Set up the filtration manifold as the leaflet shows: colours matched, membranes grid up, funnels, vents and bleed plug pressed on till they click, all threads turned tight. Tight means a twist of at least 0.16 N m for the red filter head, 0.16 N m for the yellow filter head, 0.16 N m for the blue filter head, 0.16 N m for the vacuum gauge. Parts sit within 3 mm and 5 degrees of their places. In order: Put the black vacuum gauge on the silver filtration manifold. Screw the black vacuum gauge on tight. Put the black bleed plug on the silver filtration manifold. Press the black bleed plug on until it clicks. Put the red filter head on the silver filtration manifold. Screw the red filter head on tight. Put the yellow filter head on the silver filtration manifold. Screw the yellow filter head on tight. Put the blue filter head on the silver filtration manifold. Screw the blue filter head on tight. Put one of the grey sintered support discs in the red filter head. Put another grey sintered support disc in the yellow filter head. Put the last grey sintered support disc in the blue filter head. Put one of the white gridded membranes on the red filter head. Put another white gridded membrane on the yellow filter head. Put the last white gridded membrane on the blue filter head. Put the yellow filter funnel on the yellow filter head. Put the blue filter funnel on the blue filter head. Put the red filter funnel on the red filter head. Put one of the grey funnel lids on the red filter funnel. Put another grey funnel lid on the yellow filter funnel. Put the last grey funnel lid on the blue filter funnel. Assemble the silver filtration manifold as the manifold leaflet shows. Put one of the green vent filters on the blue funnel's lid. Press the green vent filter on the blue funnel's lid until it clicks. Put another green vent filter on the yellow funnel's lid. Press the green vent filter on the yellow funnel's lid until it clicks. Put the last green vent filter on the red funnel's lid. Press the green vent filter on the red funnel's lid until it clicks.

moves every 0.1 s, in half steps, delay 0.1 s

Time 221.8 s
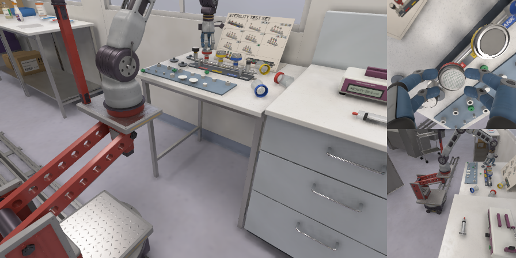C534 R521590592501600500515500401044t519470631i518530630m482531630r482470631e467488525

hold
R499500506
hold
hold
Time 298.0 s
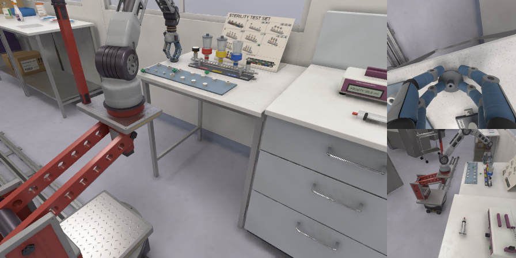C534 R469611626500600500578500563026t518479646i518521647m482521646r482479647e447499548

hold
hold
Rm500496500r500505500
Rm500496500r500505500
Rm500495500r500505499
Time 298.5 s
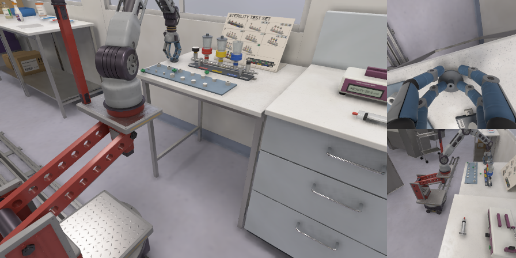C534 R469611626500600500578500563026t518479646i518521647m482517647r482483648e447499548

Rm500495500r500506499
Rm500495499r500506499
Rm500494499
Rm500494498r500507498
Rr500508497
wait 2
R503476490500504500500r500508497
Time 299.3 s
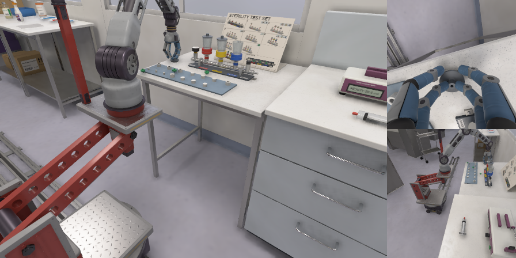C534 R469611626500600500578500563026t518479646i518521647m482514648r482487648e447499548

R507450479500510500500
R518426456500516500500
R529422437500518502500
R544416417500518502500
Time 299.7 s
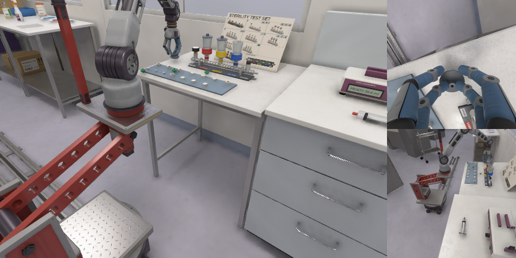C534 R471601620500600500582500557026t518479646i518521647m482515648r482488647e447491539

R553416412500518500500
R565418410498518500500
R573422411498516500500
R581430414498516500500
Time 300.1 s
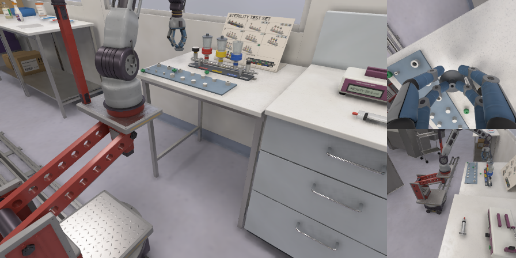C534 R482584603499600500589500546026t518479646i518521647m482515648r482488647e449480522

R586432419498516500500
R593438424498516500500
R601442427500516500500
R608450432500516500500
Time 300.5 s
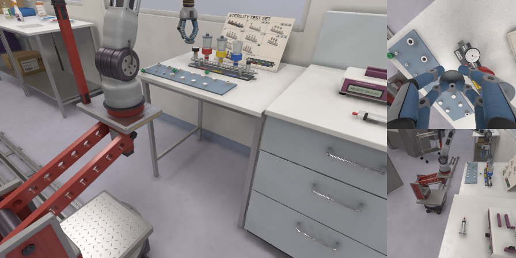C534 R500571587499600500593501536026t518479646i518521647m482515648r482488647e452476511

R614456437498516500500
R619462446498516500500
R624468453500516500500
R629480461500518500500
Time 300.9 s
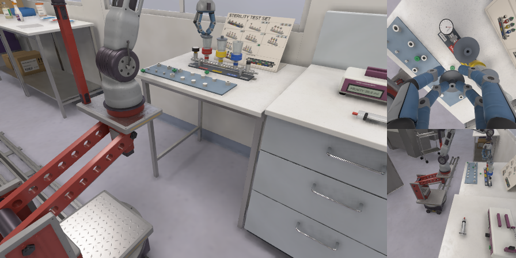C534 R523562575499600500597501525026t518479646i518521647m482515648r482488647e461478508

R629488470498518500500
R626500481498520500500
R615508490500520498500
R589522496500518498500
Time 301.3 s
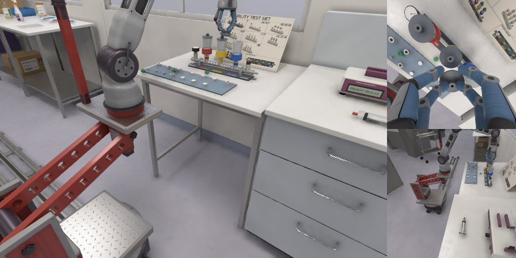C534 R549560569498600500599502512026t518479646i518521647m482515648r482488647e477487512

R563530501500516498500
R534524503
hold
hold
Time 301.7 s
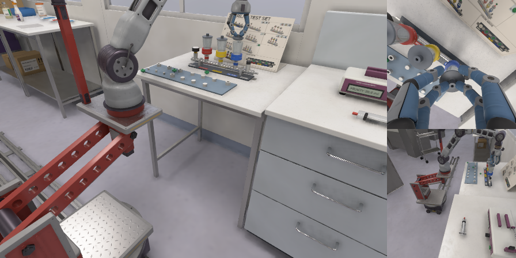C534 R560565569499600501600501503026t518479646i518521647m482515648r482488647e484492515

hold
R497500494501500496500
R495500489499500494500
R495504491
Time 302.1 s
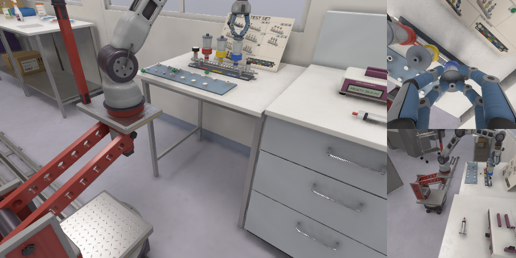C534 R559564568500600501600500503026t518479646i518521647m482515648r482488647e482490514

R498514498
R500516500
R500514500
R500514500
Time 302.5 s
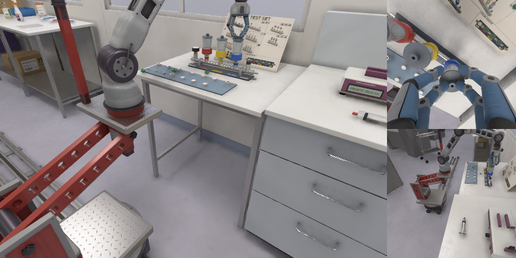C534 R559567567502600500600498503026t518479646i518521647m482515648r482488647e482490514

R500512500
hold
hold
hold
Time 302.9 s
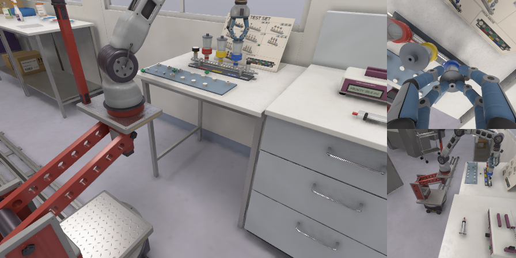C534 R559568567502600500600498503026t518479646i518521647m482515648r482487648e482490514

Rm500497499r500501500
Rm500499500r500501500
Rt500499500m500501500r500499500
Ri500501500
Rt500498500i500502500m500501500r500499500
Rt500498500i500503500m500502500r500499500
Rt500495500i500505500m500505500r500495500
Rt500496500i500504500m500507499r500493499
Rt500498500i500502500m500507499r500491499
Rt500501500i500499500r500493499
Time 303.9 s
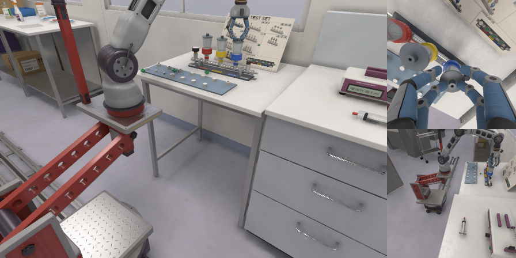C534 R559569567502600500600498503036t518474646i518526647m482521648r482482647e482490514

Rt500502500i500498500m500502499
Rt500502500
hold
hold
R491482495504504499500t500496500i500504500m500504500r500496500
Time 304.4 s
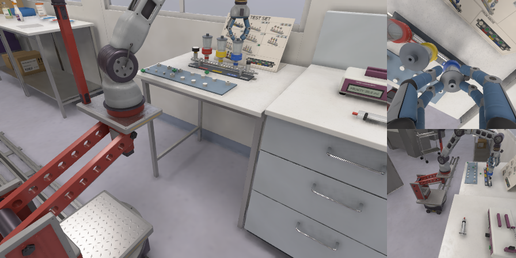C534 R559569567502600500600498503032t518476646i518524647m482524647r482476647e482490514

R478464487508508499500t500494500i500506500m500506500r500494500
R455466474512512500500
R440488467512512500500
R428508466512514500500
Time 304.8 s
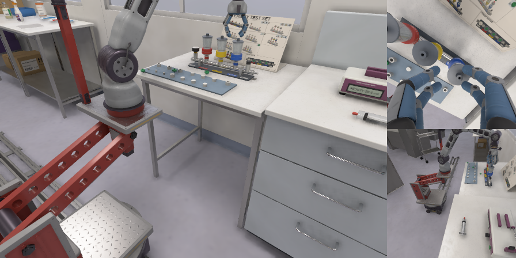C534 R551564563502600507600498496043t518470646i518530647m482529647r482471647e473483507

R425520469510514499500m500501500
R423536475510514501500
R420544481510514499500
R421562489512518500500
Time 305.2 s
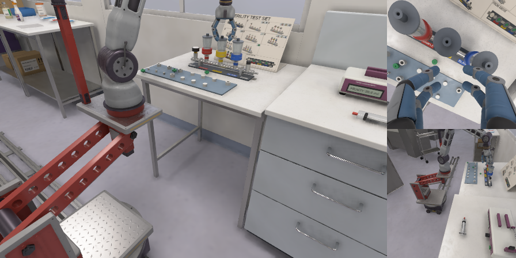C534 R536570558504599514599498486044t518470646i518530647m482530647r482470647e461475499

R422574497512520500500
R432586509512522502500
R447586519510522499500
R469578522508520499500
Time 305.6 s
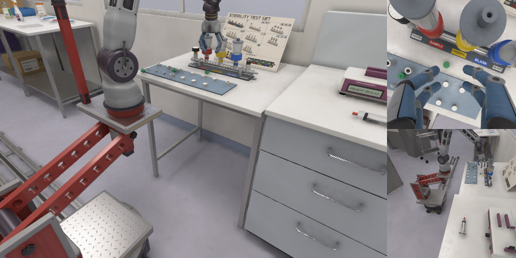C534 R522586560507597521596499472044t518470646i518530647m482530647r482470647e456473497

R483564520508516499500
R494536511
R497514504502504500500
R502500500
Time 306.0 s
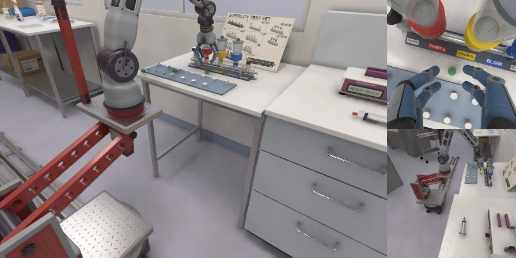C534 R520594562509597524594500465044t518470646i518530647m482530647r482470647e458475500

hold
hold
R503526506
R509552511
R510572516
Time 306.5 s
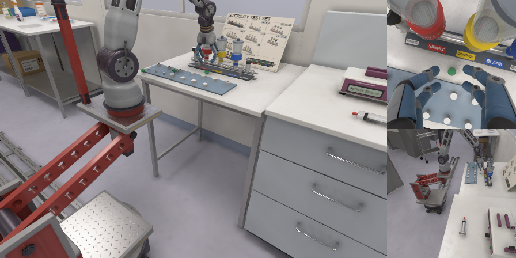C534 R521597563509597524594500465044t518470646i518530647m482530647r482470647e461476503

R508566515
R504556515
R503538510
R501520504
